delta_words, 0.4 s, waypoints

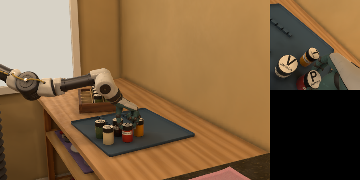R -40 561 1496, 0 100 0, 86 0 51, 38, tips 15 21 124, 23 74 125, 6 74 125, -10 40 63, -21 39 57. Base. Camera 637, 0 26 96, 100 1 0

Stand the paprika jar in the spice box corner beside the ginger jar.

R up 25 close 14t502525493i499487497m500487496r500500495l500500497 B500500500
